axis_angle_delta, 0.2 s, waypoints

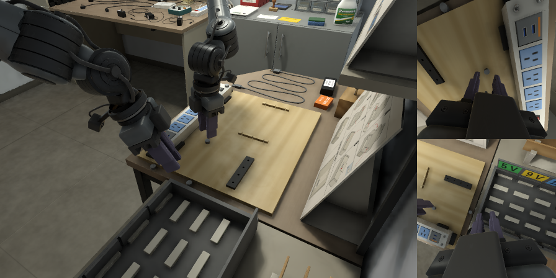R 341 -315 156, 36 21 -91, 50 -86 0, 16. L 281 -83 59, 0 -1 -100, -88 48 0, 31. Base. Camera 616 -615 531, -41 66 -63, 86 51 -3

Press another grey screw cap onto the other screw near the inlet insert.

right position: 0.0 0.1 0.0; rotation: 0.94 0.25 0.25 0.1
left position: 0.1 -0.1 -0.5; rotation: 0.45 0.00 -0.89 1.1
base: 0.0 0.0 0.0
